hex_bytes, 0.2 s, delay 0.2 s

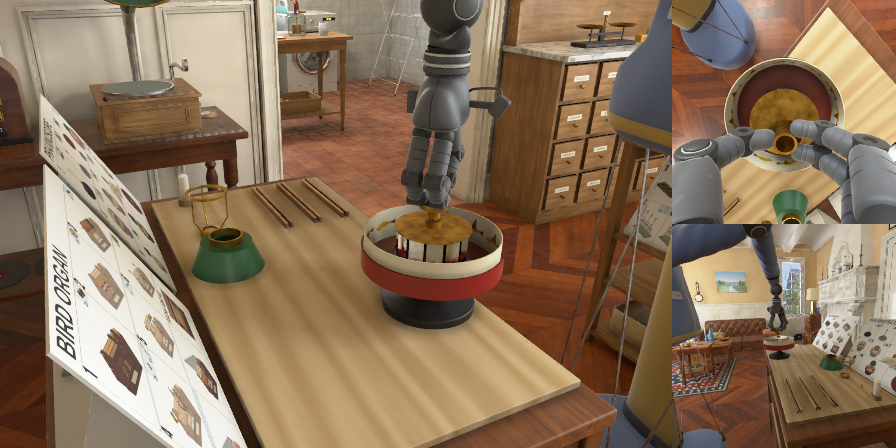R 143 307 749, 0 100 0, -46 0 -89, 16, tips 0 -21 158, 15 17 160, -15 19 160. Camera 493, 0 42 91, 100 0 0

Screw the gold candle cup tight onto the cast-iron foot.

7FA8077F87FF7F9836FE2800800800800800800800800800
